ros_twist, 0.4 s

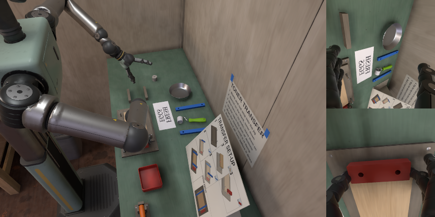R 393 -68 40, 1 1 -100, -100 0 -1, 93, tips 0 -58 145, 23 78 145, 0 53 146, -23 78 145. L 483 334 202, 66 -14 -74, 75 4 66, 126, tips 0 76 145, 23 -74 147, 0 -74 147, -23 -74 147. Base. Camera 397 -788 1108, 12 66 -74, 98 -21 -2

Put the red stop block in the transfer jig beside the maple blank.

right_twist: {linear: {x: -0.002, y: -0.001, z: -0.017}, angular: {x: 0.00, y: 0.00, z: 0.00}}
right_gripper: {position: 0.078}
right_thumb: {thumb_x: 0.000, thumb_y: 0.000, thumb_z: 0.000}
right_index: {index_x: 0.000, index_y: 0.000, index_z: 0.000}
right_middle: {middle_x: 0.000, middle_y: 0.000, middle_z: 0.000}
right_ring: {ring_x: 0.000, ring_y: 0.000, ring_z: 0.000}
left_twist: {linear: {x: 0.000, y: 0.000, z: 0.000}, angular: {x: 0.00, y: 0.00, z: 0.00}}
left_gripper: {position: 0.126}
left_thumb: {thumb_x: 0.000, thumb_y: 0.000, thumb_z: 0.000}
left_index: {index_x: 0.000, index_y: 0.000, index_z: 0.000}
left_middle: {middle_x: 0.000, middle_y: 0.000, middle_z: 0.000}
left_ring: {ring_x: 0.000, ring_y: 0.000, ring_z: 0.000}
cmd_vel: {linear: {x: 0.000, y: 0.000}, angular: {z: 0.000}}
